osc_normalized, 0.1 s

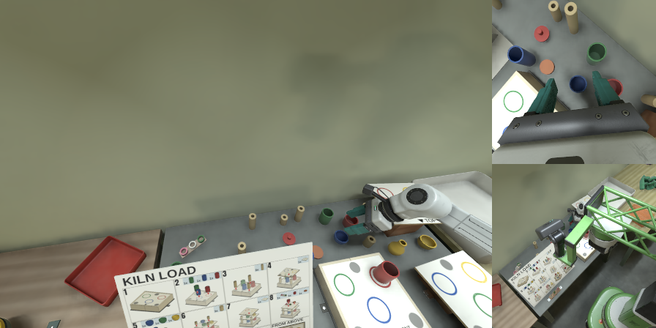R 734 -295 896, 36 35 -86, 69 -72 -1, 65. Base. Camera 522 168 1483, 71 -23 -67, -31 -95 0

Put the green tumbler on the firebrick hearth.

[0.132, 0.005, -0.042, -0.008, 0.009, -0.016, -0.39, 0.000, 0.000, 0.000]
